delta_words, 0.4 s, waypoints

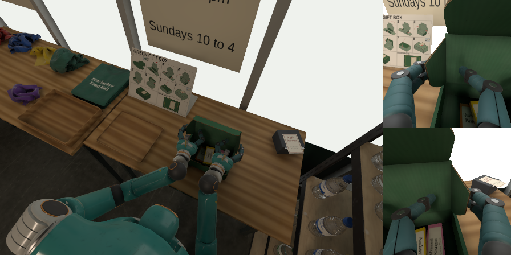R 197 735 403, 53 21 82, 84 -2 -53, 48, tips 0 -31 145, 12 33 146, -12 35 146. L 21 734 480, 27 20 94, 96 4 -28, 48, tips 0 32 146, 12 -32 147, -12 -35 146. Base. Camera 904, 1 83 56, 100 -2 0

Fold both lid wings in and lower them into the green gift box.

R left 2 up 4 near 10 ccw 5 tipleft 1 close 21t500515496i500488497m500489498 L left 5 up 4 near 9 tipnear 1 cw 5 tipright 1 close 12t500492498i500506499m500505500 B501500500
